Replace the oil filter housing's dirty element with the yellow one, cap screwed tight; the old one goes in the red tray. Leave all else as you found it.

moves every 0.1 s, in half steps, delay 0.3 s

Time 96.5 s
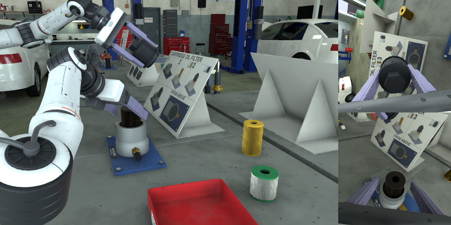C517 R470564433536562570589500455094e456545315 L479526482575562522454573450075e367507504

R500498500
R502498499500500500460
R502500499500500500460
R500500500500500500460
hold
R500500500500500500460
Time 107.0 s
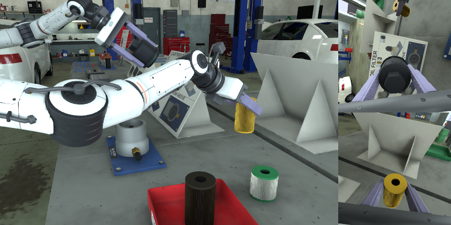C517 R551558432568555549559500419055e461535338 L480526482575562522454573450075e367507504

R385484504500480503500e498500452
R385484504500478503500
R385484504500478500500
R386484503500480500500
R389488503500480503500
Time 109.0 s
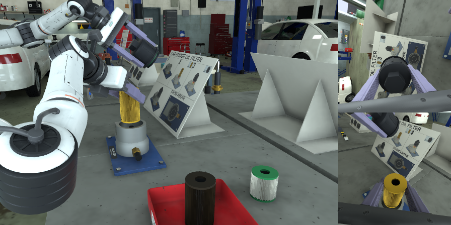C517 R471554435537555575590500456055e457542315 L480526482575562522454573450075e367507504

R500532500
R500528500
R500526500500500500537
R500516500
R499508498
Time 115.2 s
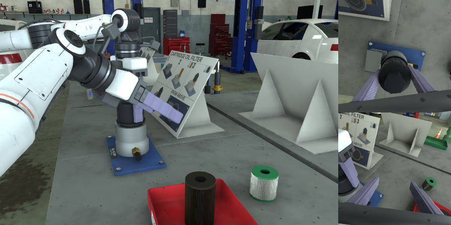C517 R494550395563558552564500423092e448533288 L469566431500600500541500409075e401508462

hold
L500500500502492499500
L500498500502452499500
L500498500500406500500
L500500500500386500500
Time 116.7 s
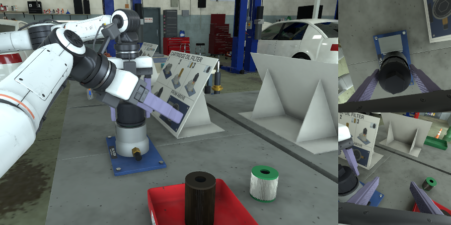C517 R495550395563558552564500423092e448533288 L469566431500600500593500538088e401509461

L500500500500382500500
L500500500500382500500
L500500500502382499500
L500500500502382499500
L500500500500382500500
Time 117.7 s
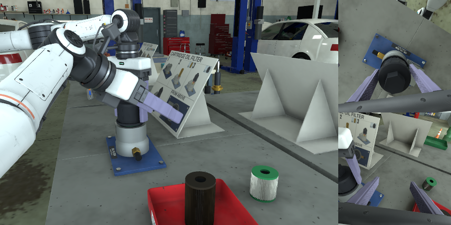C517 R495551395563558552564500423092e448533288 L469566431500600500408500538088e401509462

L498502501500390500460
L499500498500432500460
L500500500500478500460
L500500500500498500460
L500500500500500500490
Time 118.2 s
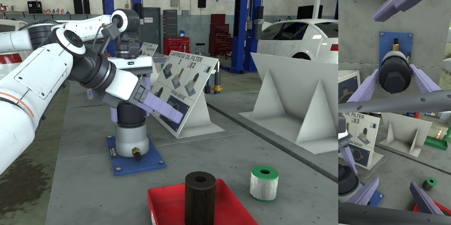C517 R494551395563558552564500423092e448532288 L469566431500600500417500444088e401509462

L500500500500500500490
L500500500500500500490
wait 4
L500500500500550500500
L500500500500600500500
L500500500500618500500
L500500500501618502500
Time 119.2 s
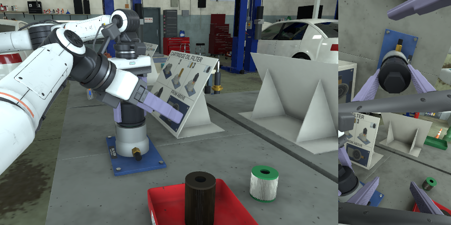C517 R495550395563558552564500423092e448532288 L469566431500600500420500439075e401509462

L500500500501618502500
L500500500501618502500
L500500500501618502500
L500500500501618502500
L500500500501618502500
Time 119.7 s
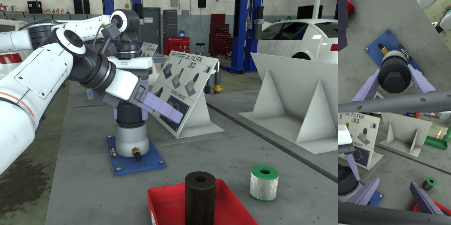C517 R495551395563558552564500423092e448532288 L469566431501600500410501545075e401509462

L498500501501618502500
L498500501503618500500
L498500501503618500500
L498500501503618500500
L498500501503618500500
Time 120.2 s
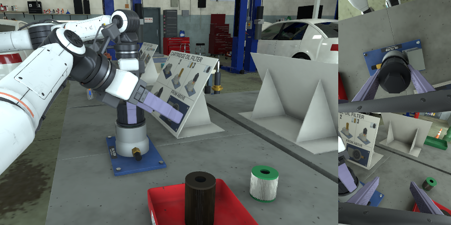C517 R495551395563558552564500423092e448532288 L469566431500600499490501600075e401509462

L498500501503618500500
L498500501503618500500
L498500501503618500500
L501500502502618499500
L501500502502618499500
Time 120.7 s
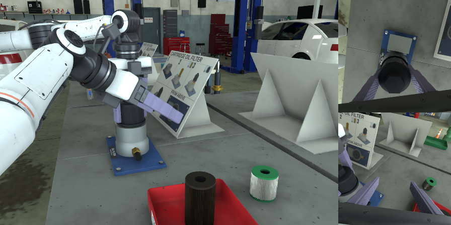C517 R495551395563558552564500423092e448532288 L469566431500600499591501542075e401508462

L501500502502618499500
L501500502502618499500
L501500502502618499500
L501500502502618499500
L501500502500610500513
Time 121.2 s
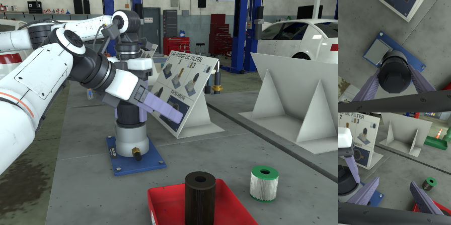C517 R495551395563558552564500423092e448532288 L469566431499600499584500445075e401508461

L500500500500568500500
hold
L500500500500504500500
L500500500500492500500
L500500500500450500500
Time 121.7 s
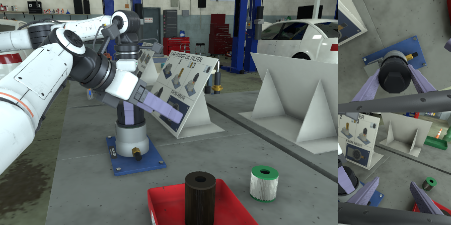C517 R494550395563558552564500423092e448532288 L469566431500600500503500400085e401508462

L500500500500404500500e502510499
L500500500502386499500
L500500500500382497500
L500500500499382498500
L500500500499382498500
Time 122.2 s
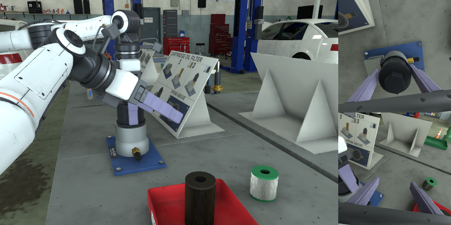C517 R495551395563558552564500423092e448532288 L469566431500600500548500412088e401509461

L500500497500382500500
L500500500500382500500
L500500500499382498500
L500500500499382498500
L500500500500382500500
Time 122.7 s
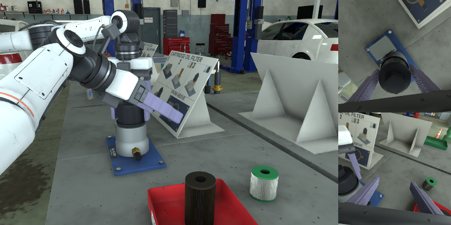C517 R495551395563558552564500423092e448532288 L469566431500600500600500505088e401509461

L499500498500382500500
L500500500500382500500
L500500500499382498500
L500500500500382500500
L500500500500382500500
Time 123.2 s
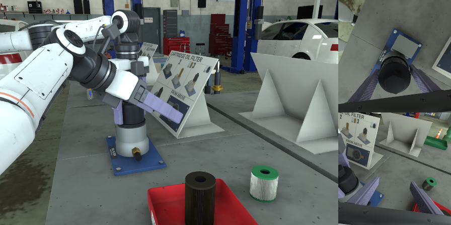C517 R495551395563558552564500423092e448532288 L469566431500600500539500592088e401509461

L500500500502382499500
L500500500502382499500
L500500500500382500500
L500500500500382500500
L500500500500382500500
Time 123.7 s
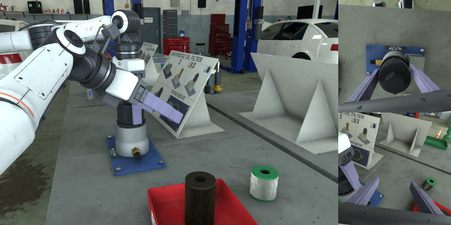C517 R495551395563558552564500423092e448532288 L469566431500600500434500575088e401509462

L500500500500382500500
L500500500500382500500
L500500500502392499460
L500500500502432499460
L500500500500476500460
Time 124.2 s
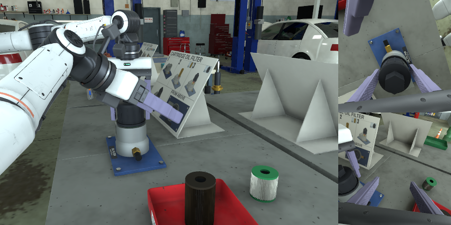C517 R495551395563558552564500423092e448532288 L469566431500600500404500472088e401509461

hold
L500500500500500500460
L500500500500500500490
L500500500500502500490
L500500500500502500490
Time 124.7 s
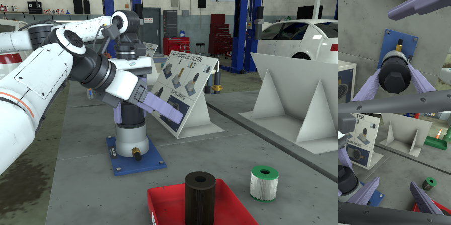C517 R495551395563558552564500423092e448532288 L469566431500600500423500436075e401509461

hold
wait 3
L500500500500550500500
L500500500500600500500
L500500500500616500500
L500500500498616501500
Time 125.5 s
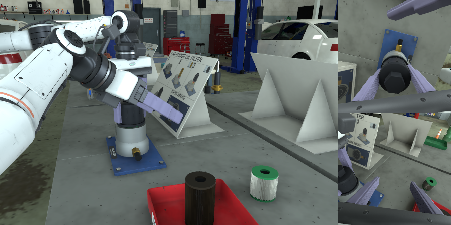C517 R495551395563558552564500423092e448532288 L469566431500600500414500449074e401509461

L500500500498618501500
L500500500501618502500
L500500500501618502500
L500500500501618502500
L500500500501618502500
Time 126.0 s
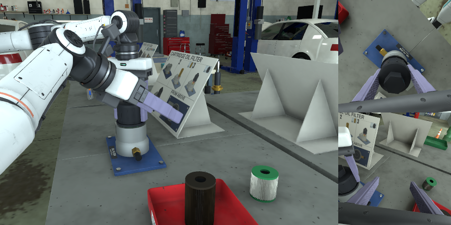C517 R494550395563558552564500423092e448532288 L469566431501600500416501554074e401509462

L500500500501618502500
L500500500501618502500
L500500500501618502500
L500500500503618500500
L500500500503618500500
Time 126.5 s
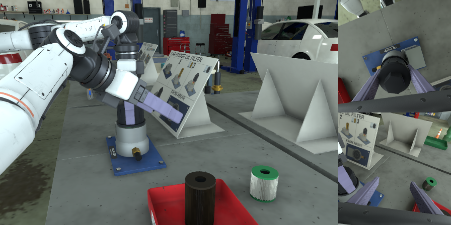C517 R494550395563558552564500423092e448532288 L469567431501600499513501599074e401509462

L500500500503618500500
L500500500503618500500
L500500500503618500500
L500500500503618500500
L500500500502618499500
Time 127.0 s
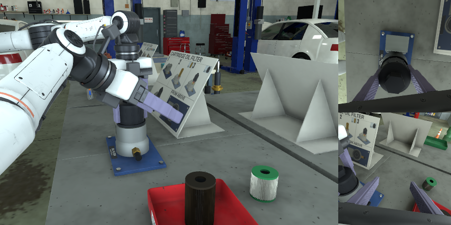C517 R495551395563558552564500423092e448532288 L469567431500600499591501542074e401509462

L500500500502618499500
L500500500502618499500
L500500500502618499500
L500500500502618499500
L500500500502610499514
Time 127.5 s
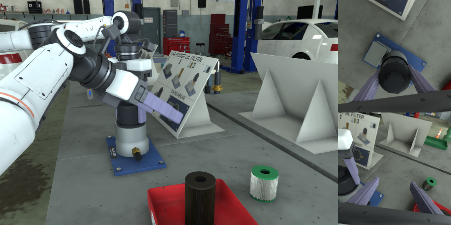C517 R495551395563558552564500423092e448532288 L469567431499600499570500428074e401509462

L500500500502570499500
hold
hold
hold
hold
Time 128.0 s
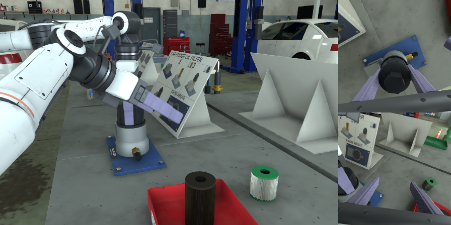C517 R495551395563558552564500423092e448532288 L469567431499600500501500400076e401508461

L501500502500492500500
L500500500500456500500
L500500500499414498500
L500500500499396498500e500506503
L500500500500394500500
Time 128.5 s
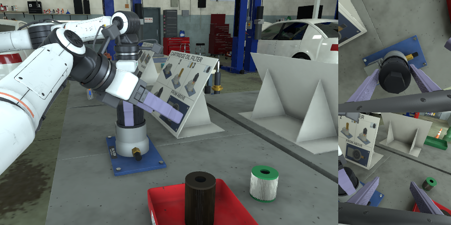C517 R495551395563558552564500423092e448532288 L469567431500600500508500400088e401508462

L500500500500394500500
L500498500500392500500
L500500500499392498500
L500500500499394498500
L500502500500394500500
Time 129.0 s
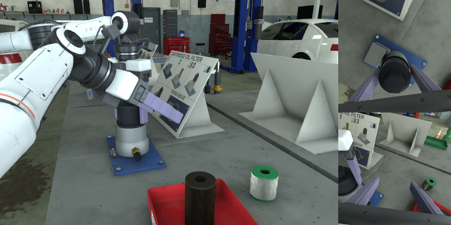C517 R495550395563558552564500423092e448533288 L469567431500600500587500451088e401509462

L500502500500392500500
L500500500500392500500
L500498500500394500500
L500500500500394500500e500508500
L500500500502392499500
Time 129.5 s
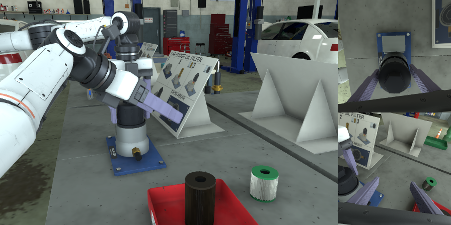C517 R495551395563558552564500423092e448533288 L469567431500600500582500558088e401509462

L500500500502392499500
L500500500500394500500
L500500500499394498500
L500500500500392500500
L500500500500392500500
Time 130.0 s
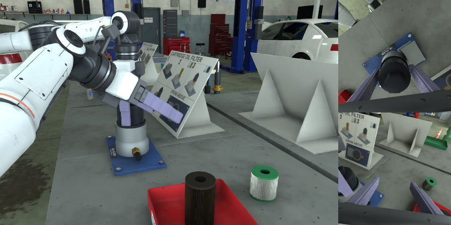C517 R495551395563558552564500423092e448533288 L469567431500600500494500600088e401510461

L502500499502402499460
L500500500502440499460
L500500500500478500460
L500500500500496500460
L500500500500500500490
